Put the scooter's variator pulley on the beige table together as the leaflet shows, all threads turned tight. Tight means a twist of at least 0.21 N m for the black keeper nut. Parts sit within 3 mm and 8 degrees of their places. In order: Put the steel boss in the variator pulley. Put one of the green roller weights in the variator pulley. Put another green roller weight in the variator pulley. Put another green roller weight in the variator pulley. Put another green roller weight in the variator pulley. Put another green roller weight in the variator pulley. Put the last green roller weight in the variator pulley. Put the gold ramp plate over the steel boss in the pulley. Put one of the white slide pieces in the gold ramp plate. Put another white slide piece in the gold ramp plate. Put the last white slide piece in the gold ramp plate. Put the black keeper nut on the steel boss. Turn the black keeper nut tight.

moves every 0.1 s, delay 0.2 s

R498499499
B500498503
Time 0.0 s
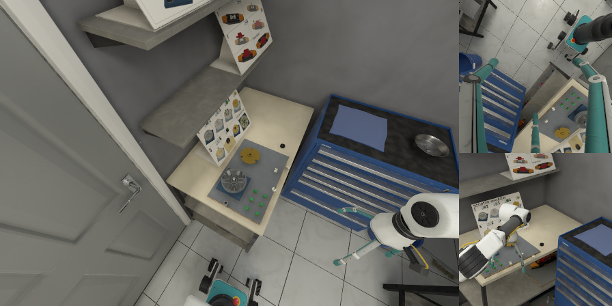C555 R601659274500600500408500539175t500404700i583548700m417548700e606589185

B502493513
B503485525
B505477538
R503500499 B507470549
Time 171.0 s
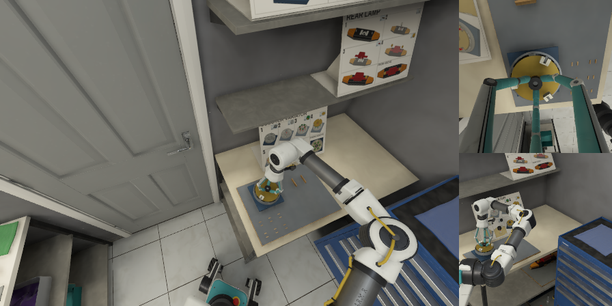C555 R548707341499600500454499411025t500481698i517509699m484511699e602628270

R498499499500576500500t500518494i474490490m524483489e497488497
R498499499500575500500
R498499499500575500500t500512497i481494494m517488493
R498498500500574500500i482494494
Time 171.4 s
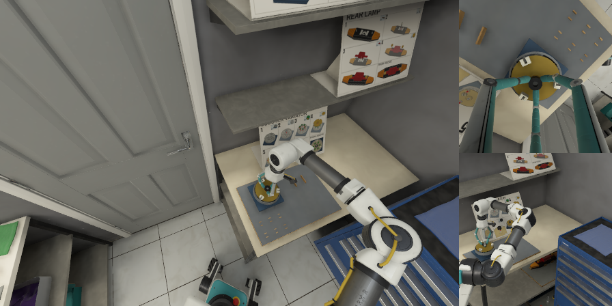C555 R548707341499600500404499473025t500481698i516509699m484510699e601624269

R498499500500566500500m518488493
R499499500500555500500
R499499500500537500500i482493494
hold
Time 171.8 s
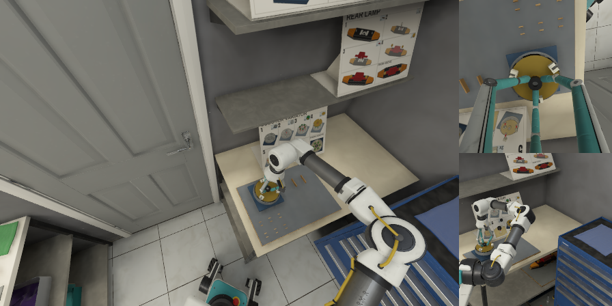C555 R548708341500600501412499548026t500480699i516509699m483510699e599621269

hold
hold
hold
hold
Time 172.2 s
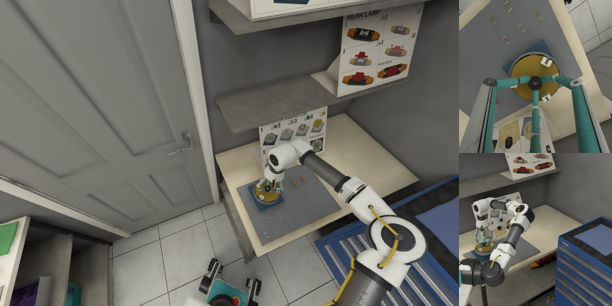C555 R548708341500600501426499567026t500480699i516509699m483510699e599620269

R499499499500498500500t500510497i487494496m514492495
R499499499500495500500t500503499i496498499m505497499
R499499499500485500500t500499500i500501500m499500500e502503500
R499499499500472500500t500499500i501501500m499500500
R499499500500456500500t500498500i501500500m499501500
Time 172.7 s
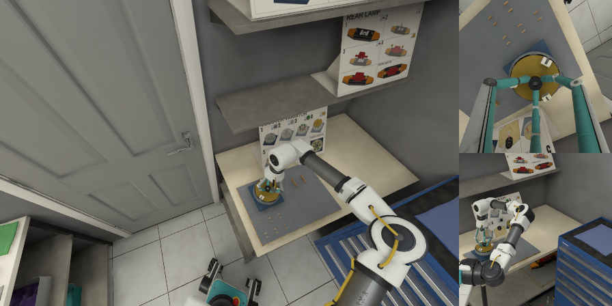C555 R548707341500600501424499565027t500480699i517510699m482511700e599620269

R499499500500444500500t500498500i502500500m499501500
R499499500500436500500t500497500i502501500m499502500
R498499499500433500500t500499500
R498498499500431500500i502501500m499501500e504511501
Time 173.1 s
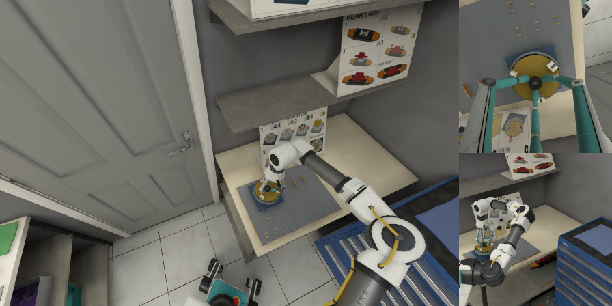C555 R549708341499600501403499524032t500477699i519511700m480511700e601623269

R499499499500431500500m499500500
R499498500501430500500t500499501
R499499499501430500500i501500500
R499499499500430500500t500499500
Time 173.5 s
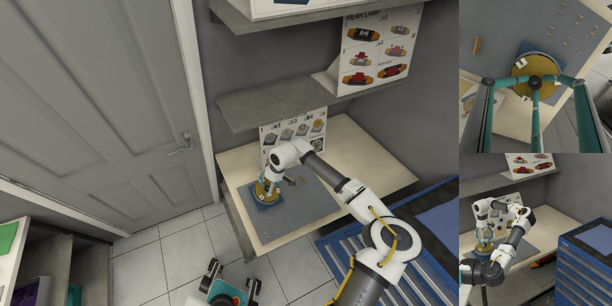C555 R549708342499600500412499452035t500476699i521512700m479513700e602627270

R499499500500431499500
R498499499500431499500
R498499500501431500500e501509503
R499499499500430500500
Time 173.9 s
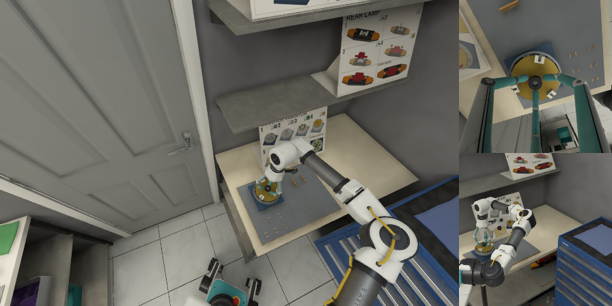C555 R549708342499600499469499405037t500475699i521512700m479512700e603631271

R499498499500430500500
R499498500500430500500
R498498500500432500500
R498499499500439500500
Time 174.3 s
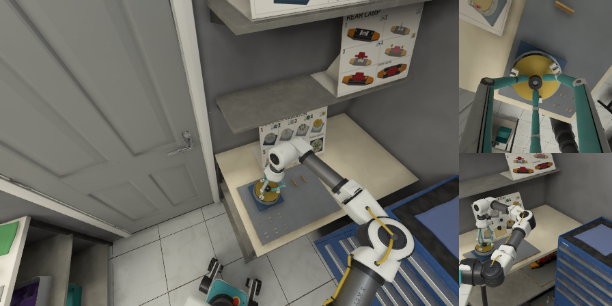C555 R549708341500600499543499410037t500475699i521512700m479512700e603633272

R498499499500449500500
R499499499500466500500
hold
hold
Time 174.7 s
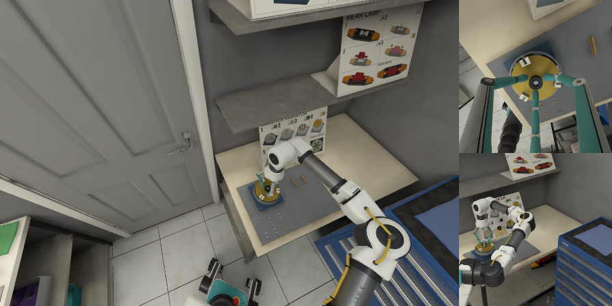C555 R548707341500600499588499453037t500475699i521512700m479512700e603635272

hold
hold
hold
Rt500502500i497498500m503498500
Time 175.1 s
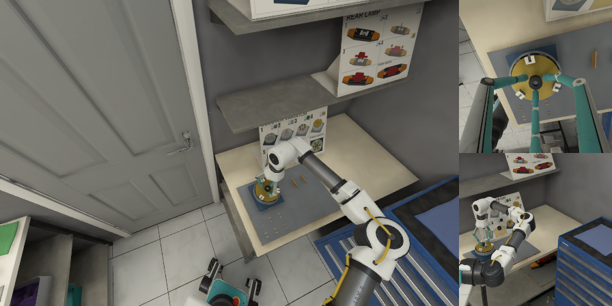C555 R549707341500600499593499463037t500475699i521512700m479512700e603636272

Rt500505500i495497500m505497500
Rm505497500
Rt500504500i499500499m505497499
Rt500505498i492496497m508495497
Rt500515495i478487492m521488492
Rt500520493i472484489m526485488
hold
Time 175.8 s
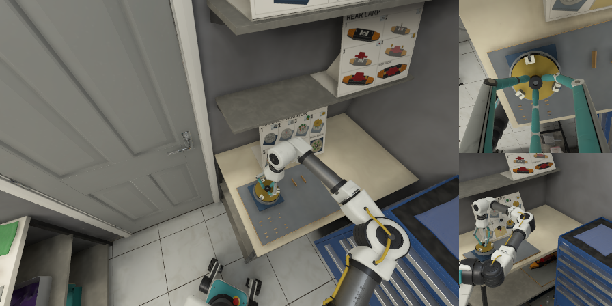C555 R549708341500600499593499463027t500480699i518510699m484510700e603636272

R498498500501502500500i474485489m525485489
R498498500501511500500i475484489e500497499
R498498500500524500500
R499498500500539500500t500520493i473482488m526483488
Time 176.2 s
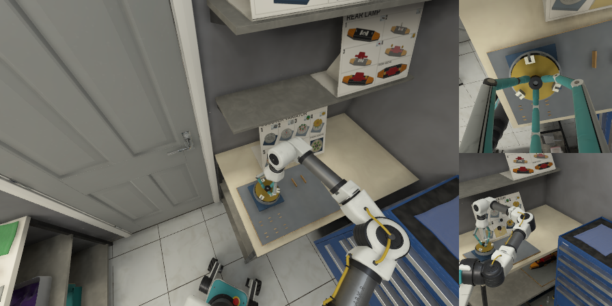C555 R548708341500600499592499460026t500481698i517511699m485510699e603636272

R499498500500551500500t500523492i470480486m529481486
R499498500500559500500t500526491i466478484m532479484
R499498500500562500500t500527490i465477483m534479483e500494498
R499499500500564500500t500524491i469479485m530481485
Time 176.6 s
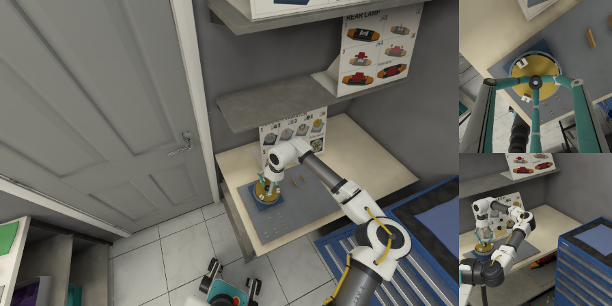C555 R548708342500600499563499422025t500481698i517511699m485510699e603634272

R499499500500564500500t500520493i474482488m526483488
R499498499500564499500t500523492i471480486m529481486
R499498499500563499500t500518494i476483490m524484490e499491497
R499498499500556500500t500521492i472481487m527482487
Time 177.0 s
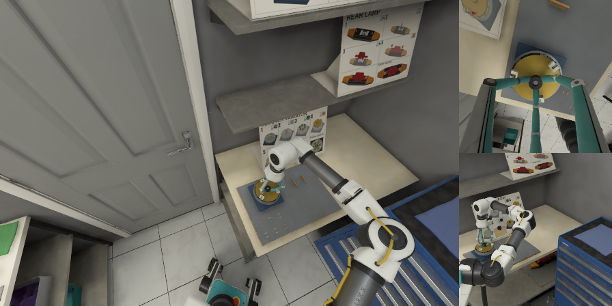C555 R548708341499600499499499400025t500481698i517511699m485510699e603631271

R499498499500547500500t500524491i469479485m531480485
R500498499500531500500t500519494i476483490m523485490
Rt500520493i474482488m525483488
R500498499500507500500t500523492i470481486m528481487
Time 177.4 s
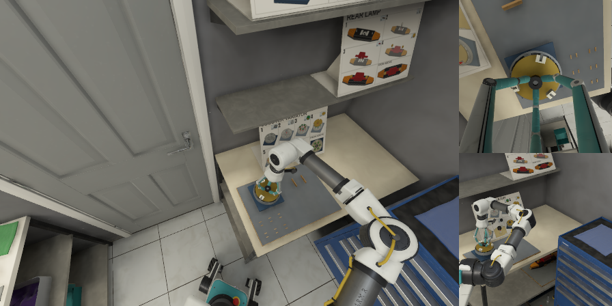C555 R548708341499600500448499415026t500480698i518510699m485510699e603629270

Rt500526490i466480483m531478484
Rt500528490i464479483m532477483
Rt500527490
Rm533478483
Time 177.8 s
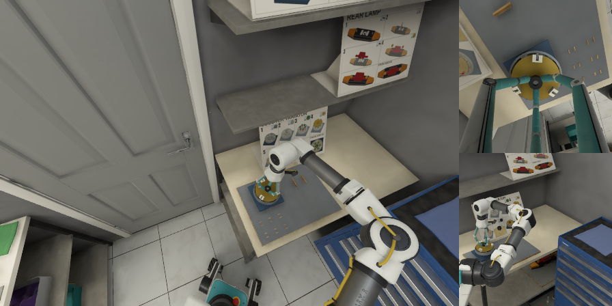C555 R548708341499600500442499418025t500481698i518509699m485509699e603629270

R499498498500504500500
R499498498500508500500
R499498499500514500500
R499498499500518500500
R499498499500521499500i464481483
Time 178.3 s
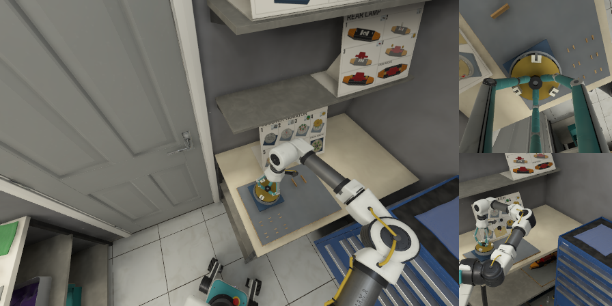C555 R548708341499600500437499423025t500481698i518508699m485510699e603629270

R499498499500522499500i463483483m532476483
R499498499500520500500
R499498499500517500500i462486483m530473483
R499498499500512500500
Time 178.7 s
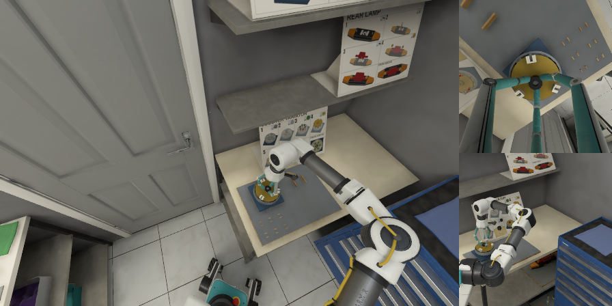C555 R549708341499600500421499439025t500481698i519506699m487512699e602628270

Ri461487483m529472483
hold
Ri460488483m529471483
hold
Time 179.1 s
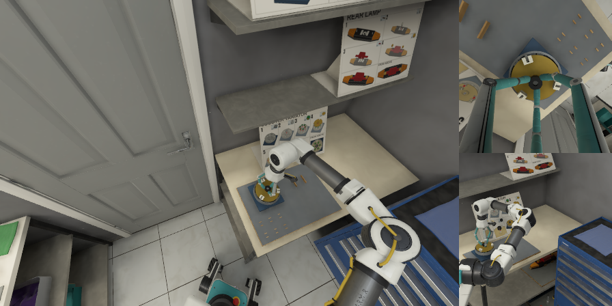C555 R548708341499600500415499447025t500481698i518506699m486512699e602627270

Ri460489483m529470482
hold
hold
R499498499
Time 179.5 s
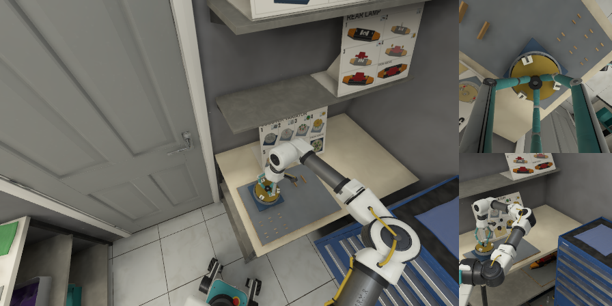C555 R548708341499600500415499447025t500481698i518507699m485510699e602627270

Ri460489483m529470482
hold
hold
R499498499500504500500t501527490i462487483m532474482
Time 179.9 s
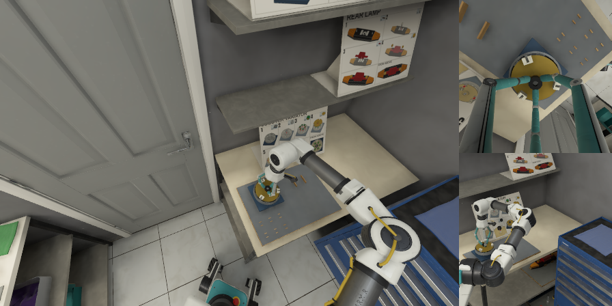C555 R548708341499600500415499447024t500481698i516509699m483508699e602627270

R499498499500508500500
R498498499500513500500e499495498
R498498499500517500500i463485483m533475482
R498498499500519500500
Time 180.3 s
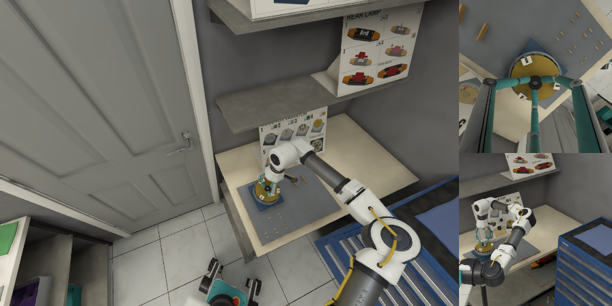C555 R548708341499600500412499452024t500481698i516510699m483507699e602627270

R499498499500520500500
R499498499500518500500
R499498499500515499500
R499498499500510499500
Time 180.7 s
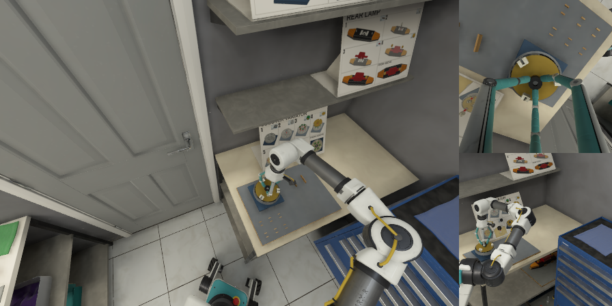C555 R549708342499600500405499470024t500481698i517508699m484509699e602625269

Ri461489482m531472482
R499498499500503500500
hold
Ri460490482m530470482
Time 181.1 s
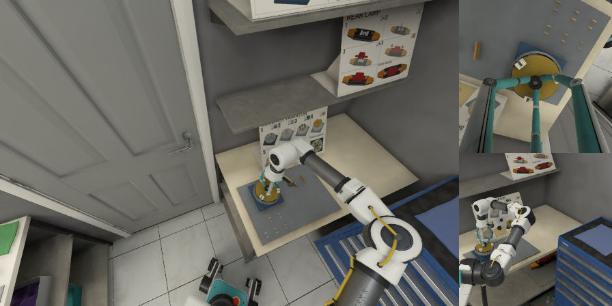C555 R549708342499600500403499478025t500481698i517507699m485510699e601625270

hold
R498498499500502500500
R498498499500505500500i459491483
R498498499500509500500
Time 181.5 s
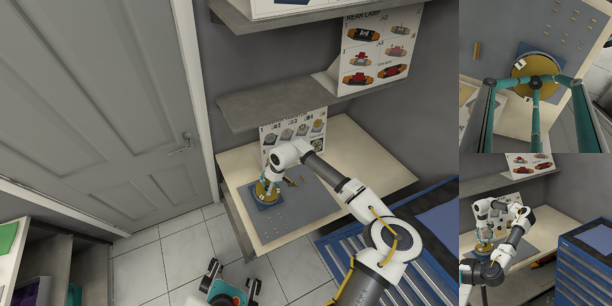C555 R549708342499600500402499478025t500481698i517507699m485510699e602625269

R499498499500514500500
R499498498500517500500t501526491m529469482
R499498498500517500500
R498498498500515499500i458493482
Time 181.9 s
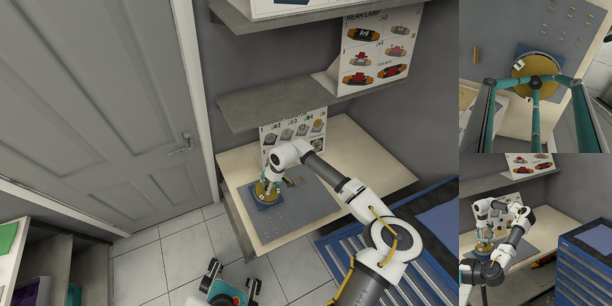C555 R549708342499600500401499489025t500481698i517507699m485510699e601625269

R498498499500511499500
Rt501526490m528467481
R499498499500504500500
hold
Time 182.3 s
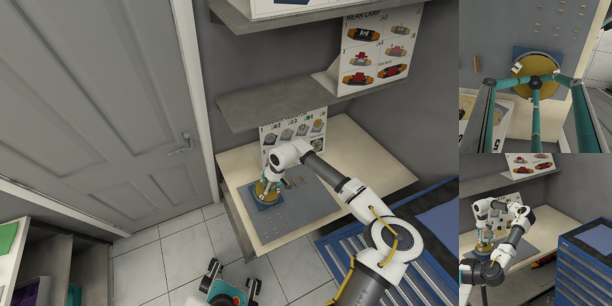C555 R549708342499600500400499501025t500481698i517507699m485511699e601624269

Rt501526490i457494482m527466481
hold
Rt501520493i470490488m525479487
Rt500507498i489499497m507491497
Rt500499500i500501500m499500500
R498498498t500499500i500501500m498500500
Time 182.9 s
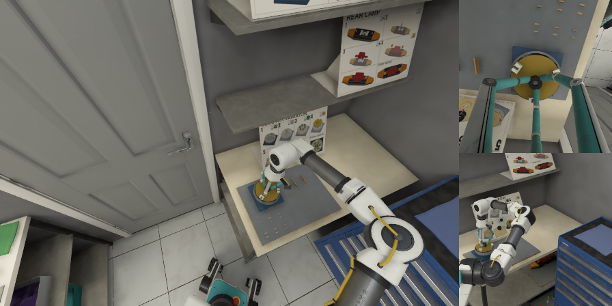C555 R549708342499600500400499502026t500480698i519507699m486512699e601624269

Rt500498500i501501500m498500500
Rt500498500i501502500m498500500
Rt500495500i505504500m494502500
Rt500490501i508507500m490504500
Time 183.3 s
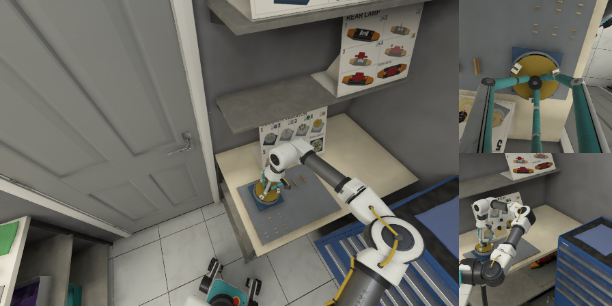C555 R548708342499600500400499503031t500477698i520508699m483513700e601624269

Rt500492501i507506500
Rt500496501m495501500
R499497500
R499487499
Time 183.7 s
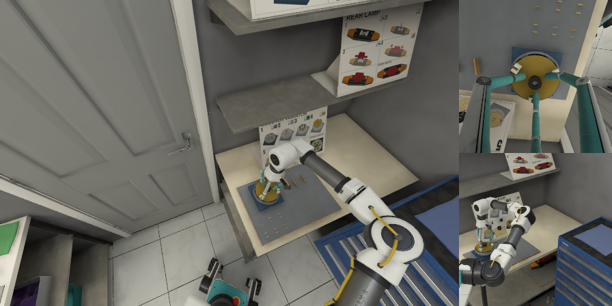C555 R548708342499600500400499503051t500468699i528515699m473517700e601624269

R499474499
R499456499
R499443500
R498437499
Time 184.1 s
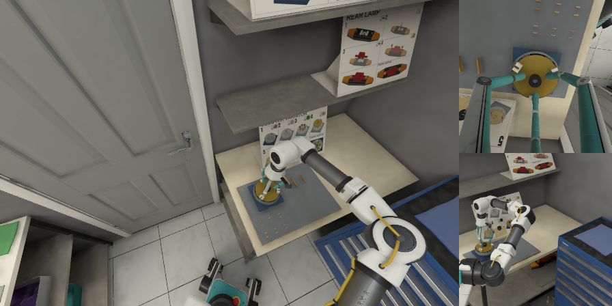C555 R549701342499600501400499503052t500468700i528516699m472516700e601621268

R498440499
R498458499
R498475499
hold
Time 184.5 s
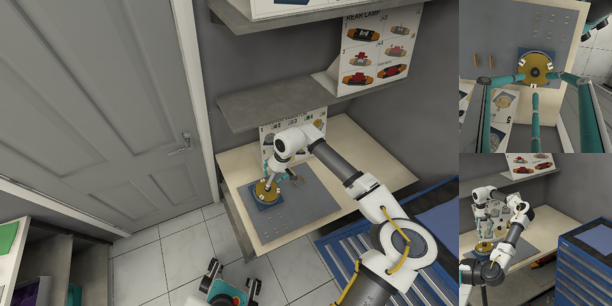C555 R549683342499600501400499503052t500468700i528516699m472516700e598614267

hold
hold
hold
hold
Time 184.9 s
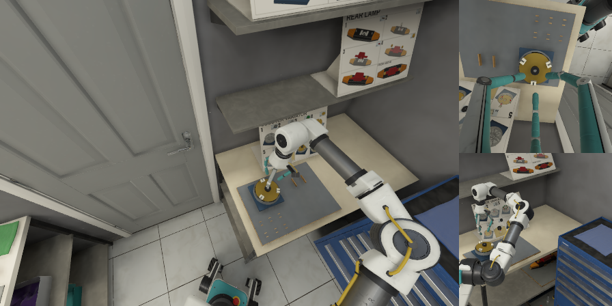C555 R548681342499600500400499503052t500468700i528516699m472516700e598613266

hold
R499500500
hold
hold
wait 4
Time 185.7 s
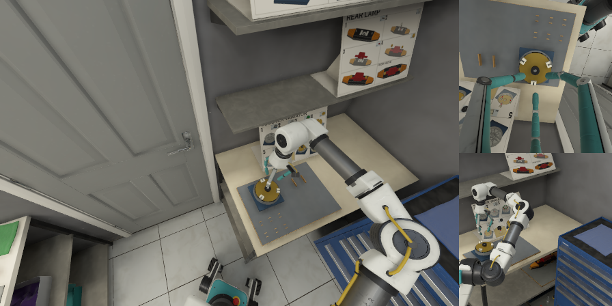C555 R549681342499600500400499503052t500468700i528516699m472516700e598614266

hold
hold
hold
hold
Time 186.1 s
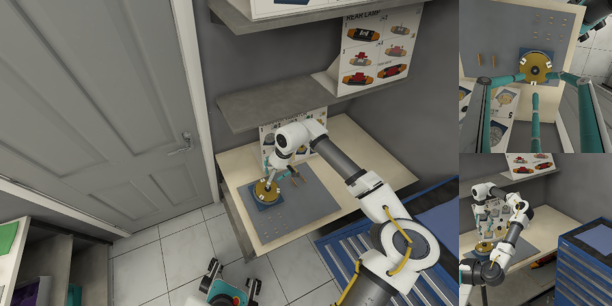C555 R549681342499600500400499503052t500468700i528516699m472516700e598614266

hold
hold
hold
hold
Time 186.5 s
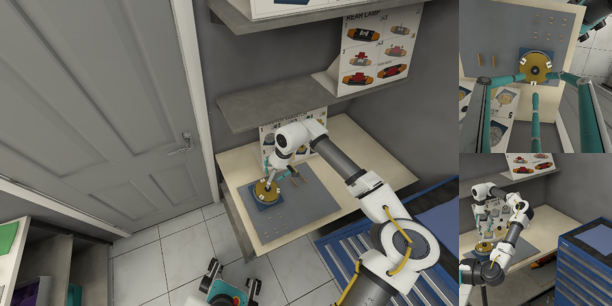C555 R549681342499600500400499503052t500468700i528516699m472516700e598614266

done
